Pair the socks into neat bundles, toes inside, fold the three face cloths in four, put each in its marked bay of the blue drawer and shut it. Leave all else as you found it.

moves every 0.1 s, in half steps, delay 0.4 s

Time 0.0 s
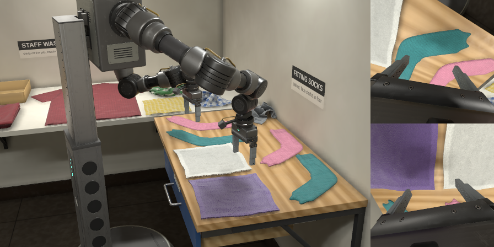C522 R550683615500600500460500592110e520589568 L503679716500600500460500592110e433646740

hold
E510494
E535479
E569459
E601440
E621428
E624426
E607436
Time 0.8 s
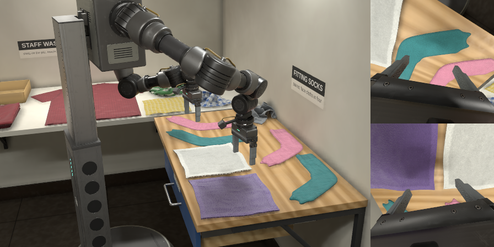C522 R550683615500600500460500592110e520589568 L503679716500600500460500592110e433646740

E575456
hold
hold
hold
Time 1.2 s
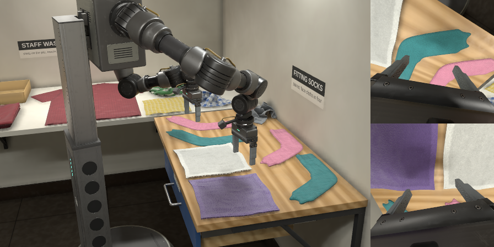C522 R550683615500600500460500592110e520589568 L503679716500600500460500592110e433646740

hold
hold
hold
hold
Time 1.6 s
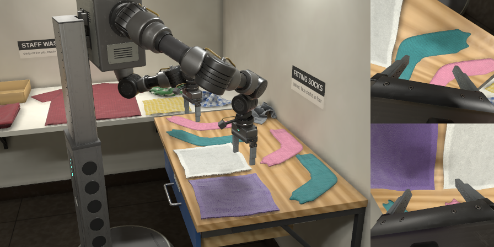C522 R550683615500600500460500592110e520589568 L503679716500600500460500592110e433646740

E508499
E531499
E564500
E598500
E625500
E641500
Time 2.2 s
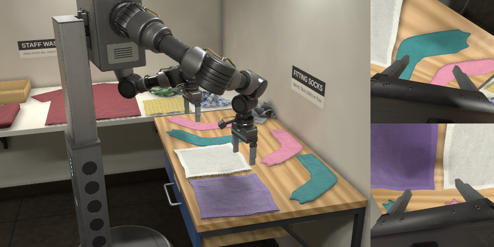C522 R550683615500600500460500592110e520589568 L503679716500600500460500592110e433646740

E643500
E632500
E607500
E572500
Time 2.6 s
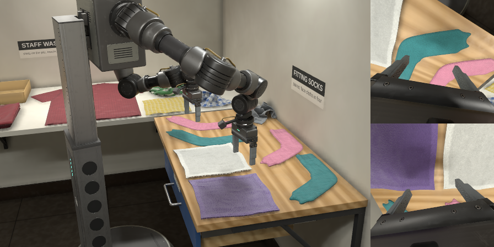C522 R550683615500600500460500592110e520589568 L503679716500600500460500592110e433646740

hold
hold
hold
hold
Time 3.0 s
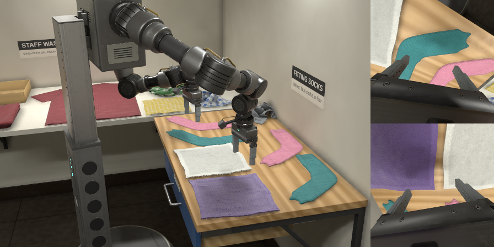C522 R550683615500600500460500592110e520589568 L503679716500600500460500592110e433646740

hold
hold
hold
E494500
E477499
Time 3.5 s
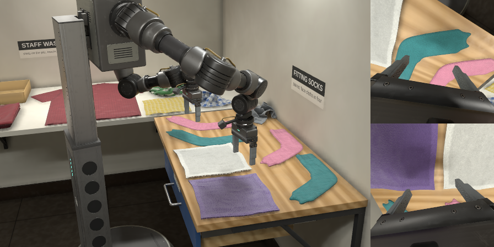C522 R550683615500600500460500592110e520589568 L503679716500600500460500592110e433646740

E453498
E425497
E397496
E373495
E352494
E337493
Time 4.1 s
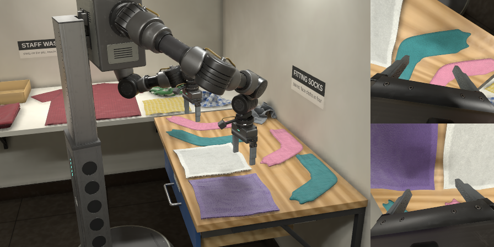C522 R550683615500600500460500592110e520589568 L503679716500600500460500592110e433646740

E326493
E322492
E324493
E332493
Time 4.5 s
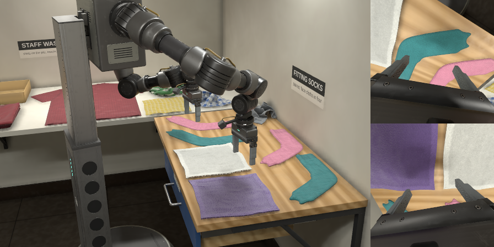C522 R550683615500600500460500592110e520589568 L503679716500600500460500592110e433646740

E346494
E365494
E388495
E416496
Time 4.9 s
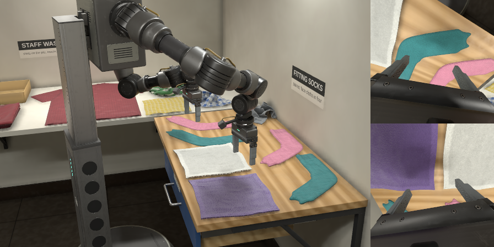C522 R550683615500600500460500592110e520589568 L503679716500600500460500592110e433646740

E446498
hold
hold
hold
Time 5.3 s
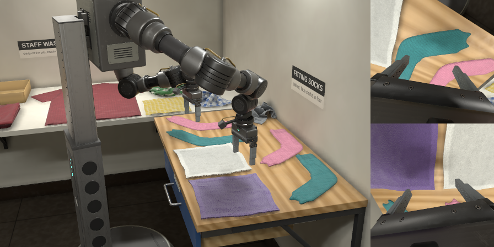C522 R550683615500600500460500592110e520589568 L503679716500600500460500592110e433646740

hold
hold
hold
hold
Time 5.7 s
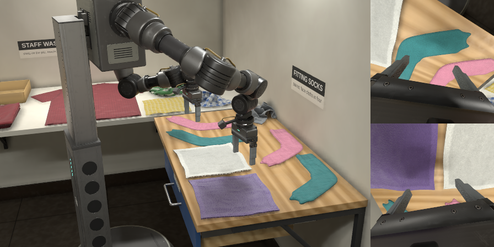C522 R550683615500600500460500592110e520589568 L503679716500600500460500592110e433646740

E509504
E531513
E564527
E598542
E625554
E641562
E644563
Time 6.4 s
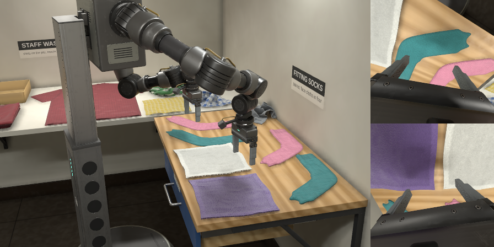C522 R550683615500600500460500592110e520589568 L503679716500600500460500592110e433646740

E632557
E607546
E572531
hold
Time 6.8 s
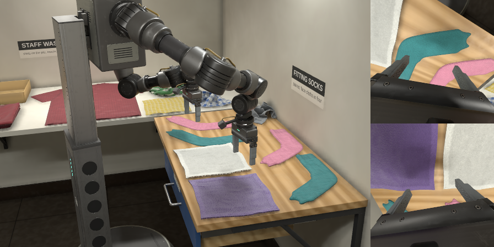C522 R550683615500600500460500592110e520589568 L503679716500600500460500592110e433646740

hold
hold
hold
hold
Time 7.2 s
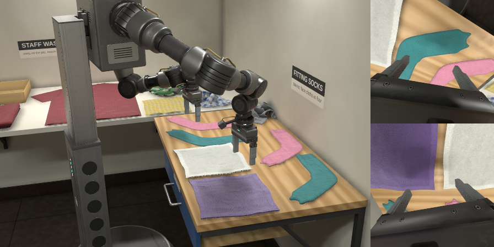C522 R550683615500600500460500592110e520589568 L503679716500600500460500592110e433646740

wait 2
E507496
E527487
E556473
E588458
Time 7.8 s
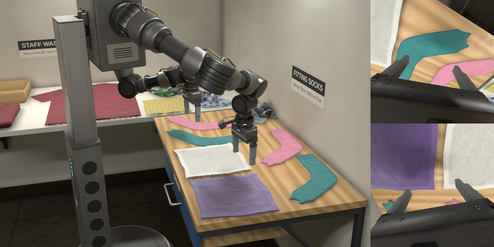C522 R550683615500600500460500592110e520589568 L503679716500600500460500592110e433646740

E617444
E641433
E657425
E663422
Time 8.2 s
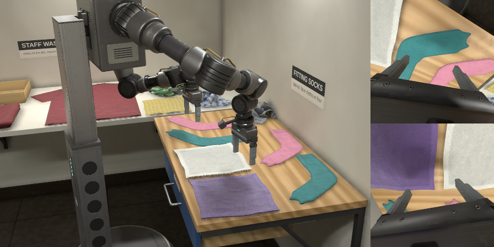C522 R550683615500600500460500592110e520589568 L503679716500600500460500592110e433646740

E660424
E648430
E627440
E598453
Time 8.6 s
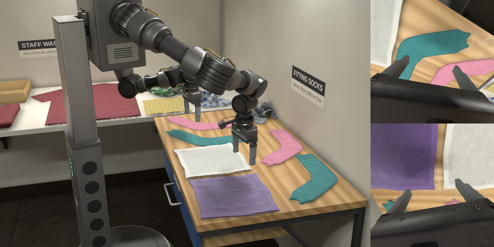C522 R550683615500600500460500592110e520589568 L503679716500600500460500592110e433646740

E564469
hold
hold
hold
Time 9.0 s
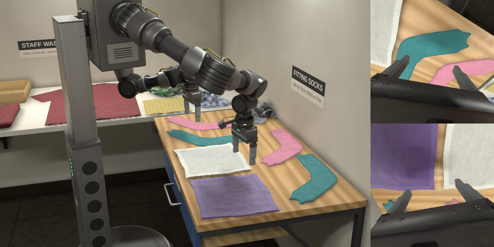C522 R550683615500600500460500592110e520589568 L503679716500600500460500592110e433646740

hold
hold
hold
hold
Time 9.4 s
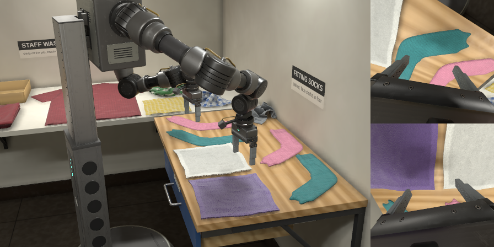C522 R550683615500600500460500592110e520589568 L503679716500600500460500592110e433646740

E495500
E483500
E463500
E440500
E416500
E394500
E374500
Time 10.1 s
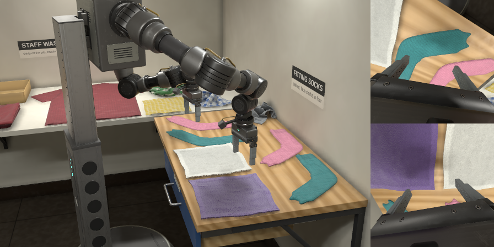C522 R550683615500600500460500592110e520589568 L503679716500600500460500592110e433646740

E356500
E341500
E328500
E318500
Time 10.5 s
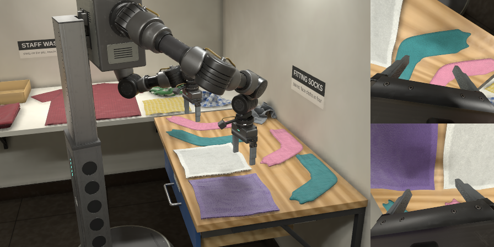C522 R550683615500600500460500592110e520589568 L503679716500600500460500592110e433646740

E312500
E311500
E312500
E317500
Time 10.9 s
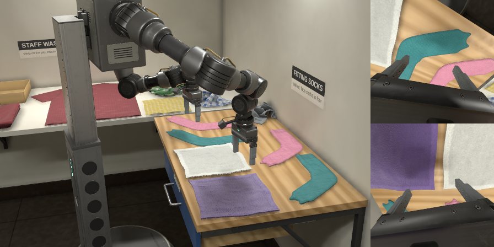C522 R550683615500600500460500592110e520589568 L503679716500600500460500592110e433646740

E324500
E335500
E349500
E367500
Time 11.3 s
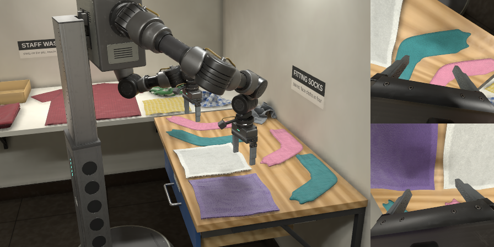C522 R550683615500600500460500592110e520589568 L503679716500600500460500592110e433646740

E386500
E408500
E432500
E457500
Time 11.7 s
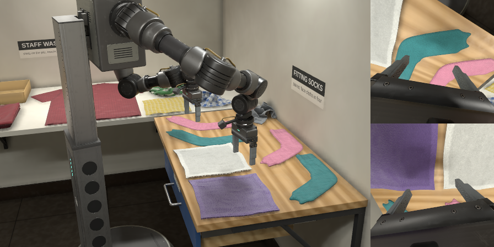C522 R550683615500600500460500592110e520589568 L503679716500600500460500592110e433646740

hold
hold
hold
hold
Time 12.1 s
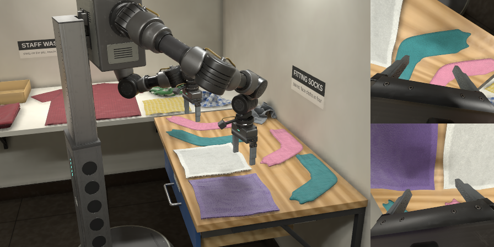C522 R550683615500600500460500592110e520589568 L503679716500600500460500592110e433646740

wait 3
E508503
E528512
E558525
E591539
E621551
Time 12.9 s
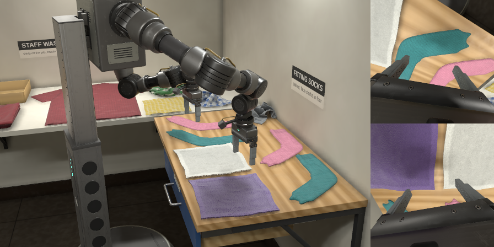C522 R550683615500600500460500592110e520589568 L503679716500600500460500592110e433646740

E643560
E656566
E658567
E650564
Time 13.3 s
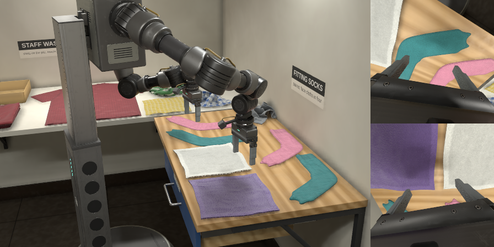C522 R550683615500600500460500592110e520589568 L503679716500600500460500592110e433646740

E632556
E604544
E570530
hold
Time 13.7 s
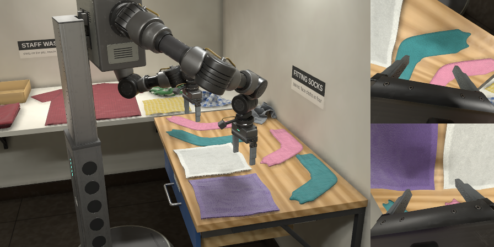C522 R550683615500600500460500592110e520589568 L503679716500600500460500592110e433646740

hold
hold
hold
hold
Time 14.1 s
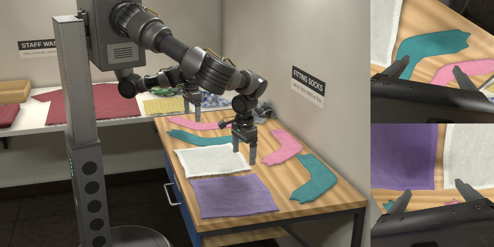C522 R550683615500600500460500592110e520589568 L503679716500600500460500592110e433646740

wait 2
L501500502
L506500508501502496500
L519500522505502489500
L531498538509504482500
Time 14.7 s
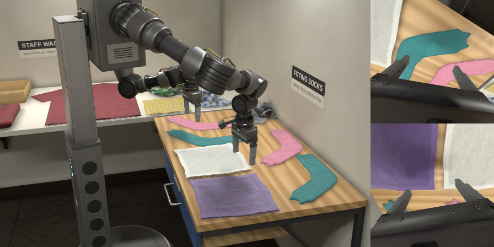C522 R550683615500600500460500592110e520589568 L503679716500600500460500592110e433646740

L545494554513508475500
L558488568517512467500
L566482578519516462500
L574472587520520458500
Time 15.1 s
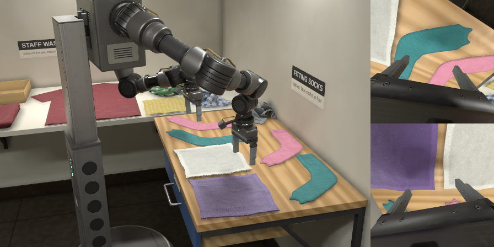C522 R550683615500600500460500592110e520589568 L507679719506600503462500592110e433647744

L575462589520526456500
L573450589523530452500
L566442584523534452500e500460629
L557436580520540456500e496450634
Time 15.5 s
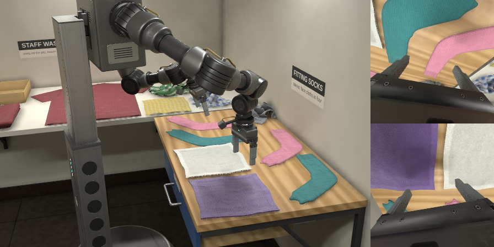C522 R550683615500600500460500592110e520589568 L522675737536592515473495596110e435645760

L542434574519546462500e490438634
L523438568517550469500e482426634
L501442563515552475500e473416629
L480450559513552483500e464408623
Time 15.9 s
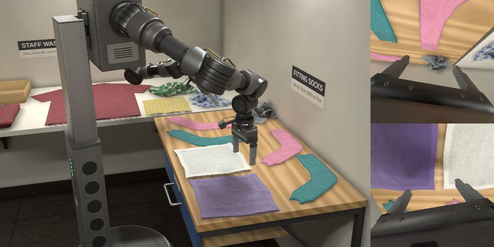C522 R550683615500600500460500592110e520589568 L534665752564576516492486599110e435638785

L457460557510550492500e456400614
L437468557508548502500e449392604
L420474559506544510500e442390592
L405480559504538516500e435392580
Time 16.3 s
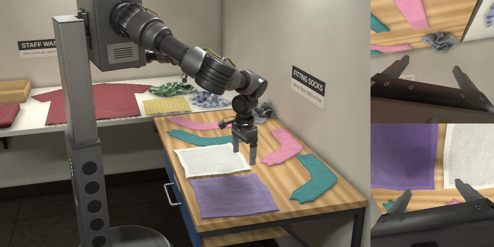C522 R550683615500600500460500592110e520589568 L535653765579562498523474594110e430621812

L393482558500534521500e430396566
L385484556498528524500e428402551
L384484551497522526500e429410539
L386486545495516526500e430420527
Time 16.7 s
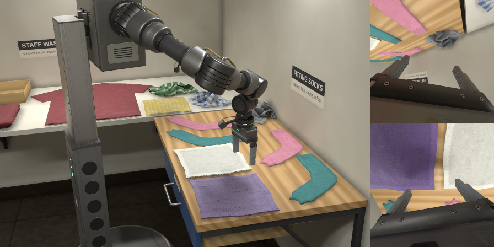C522 R550683615500600500460500592110e520589568 L520647777572565478551471581110e419600831

L392484539493512525500e435432517
L404484532494510523500e443442511
L417486523494506521500
L433488517493504517500
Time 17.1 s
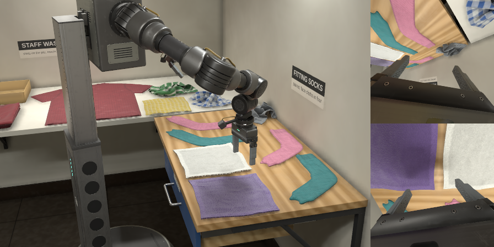C522 R550683615500600500460500592110e520589568 L497644787556576466567483572110e404581839

L449490511494502513500
L467492507495502509500
L484496504
hold
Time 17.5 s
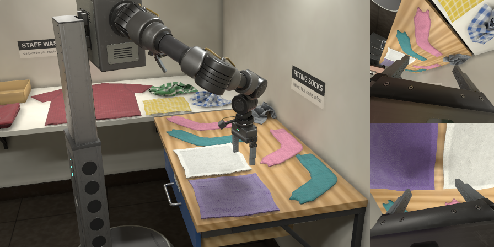C522 R550683615500600500460500592110e520589568 L479641792543581460572496569110e393572841

hold
hold
hold
R503498497500496500500
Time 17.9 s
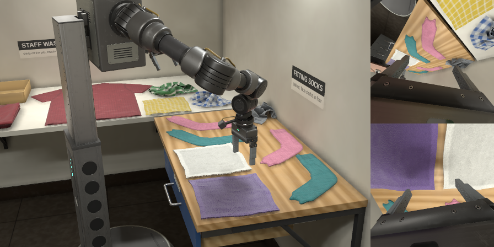C522 R550683615500600500460500592110e520589568 L475640793539582458573500569110e390570841

R508498494500490500495
R516496486500478500500
R524494480500470500491
R530492475500466500500
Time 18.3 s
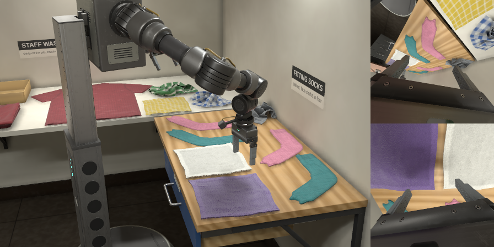C522 R550683615500600500460500591110e520589568 L475640793539582458573500569110e390570841

R530492475500464500496
R528492474500464500500
R527492476500464500496
R529492477500464500500
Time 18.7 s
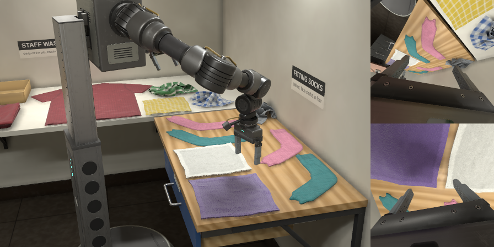C522 R554682611500600500443500582101e521588567 L475640793539582458573500569110e390570841

R529494477500464500497
R529494477500464500500
R529494477501466498496
R527492476501466498500
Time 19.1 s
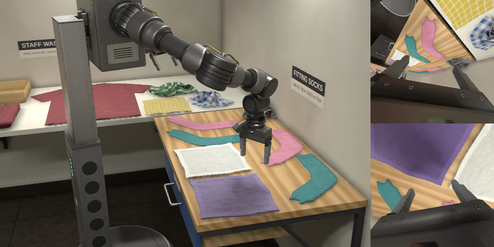C522 R560681606500600500424500565093e522586567 L475640793539582458573500569110e390570841

R528492474498464499496
R529492477500464500500
R529494477500464500496
R527494476500464500500
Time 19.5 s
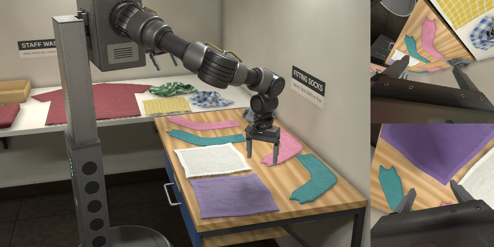C522 R566679601500600500411500545086e522584568 L475640793539582458573500569110e390570841

R527494476498464499496
R530492475500466500500
R529492477500466500496
R528492474500464500500
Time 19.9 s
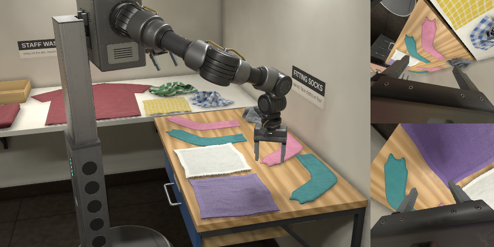C522 R572678596500600500402500521078e524583569 L475640793539582458573500569110e390570841

R529494477501464498496
R530492475501464498500
R527492476498464499497
R527492476498464499500
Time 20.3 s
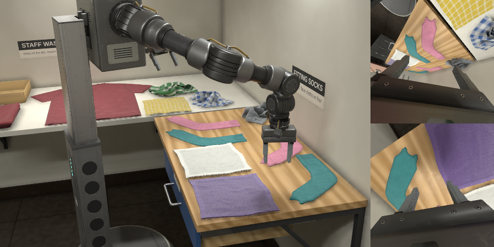C522 R577677591499600500400499496070e527582572 L475640793539582458573500569110e390570841

R529494477500466500496
R530494475500466500500
R529494477500464500496
R529494477500464500500
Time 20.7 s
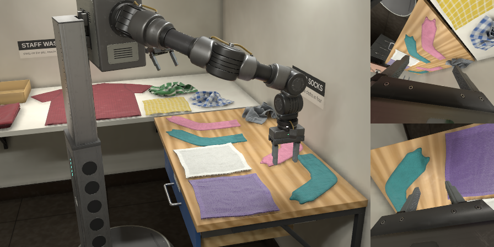C522 R583675587500600500404500471063e530580575 L475640793539582458573500569110e390570841

R529494477500464500496
R527492476498464499500
R527494478498466499500
R522496481500474500500
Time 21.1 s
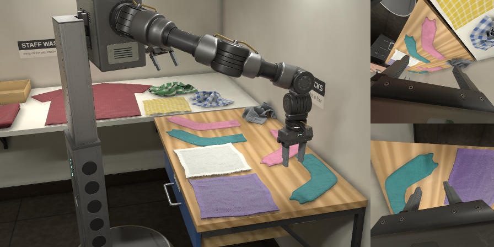C522 R589674582500600500414500448055e534580581 L475640793539582458573500569110e390570841

R515494490501482498500e516506542
R508496494e504500509
Re500496494
hold
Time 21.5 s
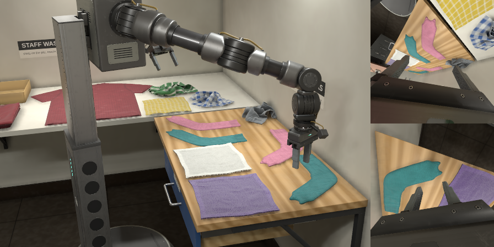C522 R594673577499600500428500430051e540581594 L475640793539582458573500569110e390570841

hold
hold
R502504501 L499506502
R500516500e501518502 L500518500e502514501
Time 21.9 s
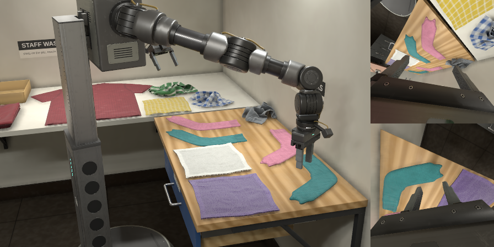C522 R595672576500600500431500428051e540581595 L475640793539582458573500569110e390570841

R500534500e500534500 L500534500e502532501
R498550499e501548502 L501548498e502546501
R502552501e501552511 L501550498e500546500
R502548501e502548507 L500548500e500544500
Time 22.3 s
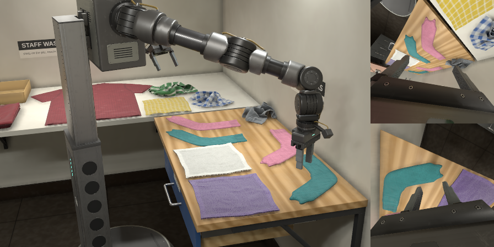C522 R595674577500600500431500428051e541582596 L475641793539582458573500569110e390570841

R500540500e501542498 L499542502e500542500
R498528499e499530487 L498528501e498536499
Re499514489
hold
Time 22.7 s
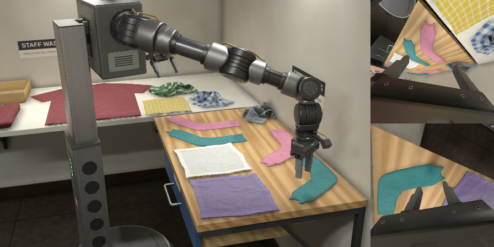C522 R595684577500600500431500428051e541592597 L475651793539582458573500569110e390580841

hold
L500502500
hold
hold
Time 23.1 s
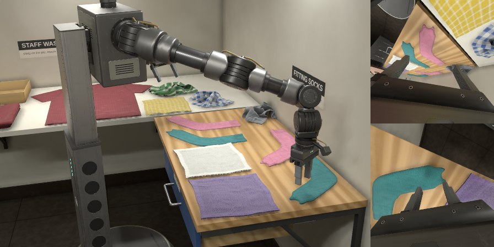C522 R595687576500600500431500428051e541596596 L475655793539582458573500568110e390584841

R500506500
R500514500
R504530501
R506544502
